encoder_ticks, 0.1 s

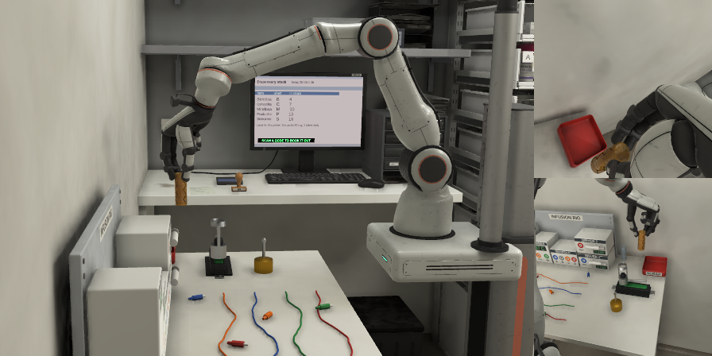R joints 0 18 92 -53 62 54, 698 -97 1136, -2 1 -100, 59 -80 -2, 23, tips 22 44 176, 34 88 178, 9 89 178, -14 60 80, -31 60 72. Torso joints 586. Camera 628 1717 1460, -9 -98 -18, -100 9 1
2053,2251,3091,1442,2758,2660,23,22,44,176,34,88,178,9,89,178,-14,60,80,-31,60,72,586

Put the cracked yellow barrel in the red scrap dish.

2084,2328,2999,1453,2746,2631,8,23,55,173,33,83,176,9,82,176,-14,61,79,-30,59,72,586
